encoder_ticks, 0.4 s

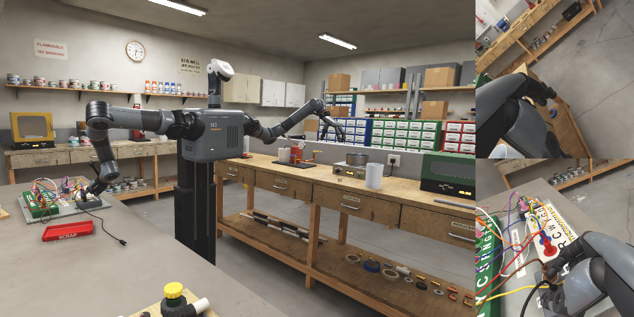R joints -44 98 -101 113 -11 -32 -30, -365 -486 82, -34 -66 -67, -79 58 -18, 10, tips 17 27 124, 25 65 125, 6 44 74, -13 41 66. L joints -30 65 65 106 86 -92 -12, 332 636 358, 0 0 -100, -100 0 0, 96, tips 17 13 122, 29 -106 123, 6 -107 125, -18 -107 121. Torso joints 754. Base. Camera 1103 -837 503, -72 68 -17, 69 73 2
1551,3166,904,3335,1918,1689,1705,10,17,27,124,25,65,125,6,44,74,-13,41,66,1706,2783,2793,3256,3031,1004,1907,96,17,13,122,29,-106,123,6,-107,125,-18,-107,121,754,0,0,2048

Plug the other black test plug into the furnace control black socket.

1547,3179,902,3358,1909,1681,1707,9,17,28,123,25,65,125,6,44,75,-13,41,67,1706,2784,2792,3255,3031,1005,1907,96,17,13,122,29,-106,123,6,-107,125,-18,-107,121,754,0,0,2048
